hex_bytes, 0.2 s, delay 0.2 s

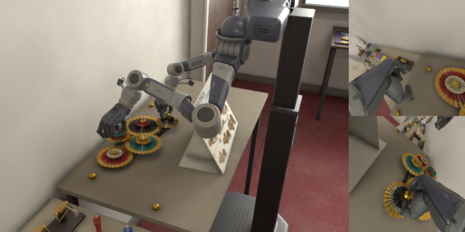R -37 871 1482, 0 100 0, -49 0 -87, 17, tips 17 25 106, 17 69 108, 7 45 63, -10 42 57, -22 42 51. L -228 732 1101, 1 100 0, 83 0 56, 19, tips 16 -23 107, 17 -71 108, 6 -43 74, -10 -40 66, -21 -39 59. Base. Camera 1735, 0 50 86, 100 0 0

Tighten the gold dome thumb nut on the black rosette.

80E8118007F77F03A3CE38008008008008008008007F38268008008007FF7F082A7FC8017FF800800800CCD800800800800800800800800800800800800800800800800800800
